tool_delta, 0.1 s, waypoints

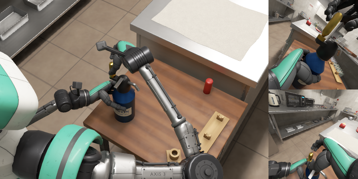R -70 872 752, -41 90 11, 14 -5 99, 46, tips 15 17 124, 24 77 126, 7 77 125, -9 40 65, -21 40 59. L -30 1034 729, 90 31 -30, -32 0 -95, 68, tips 16 -7 124, 21 -88 125, 4 -90 125, -12 -91 121, -26 -90 109. Camera 1135, 0 80 60, 100 0 0

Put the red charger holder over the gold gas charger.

R496507473500500500499t500500500i500500500m500500500r500500500l500500500 L499501500501500498485t503452488i499526497m500515498r501508500l501503501
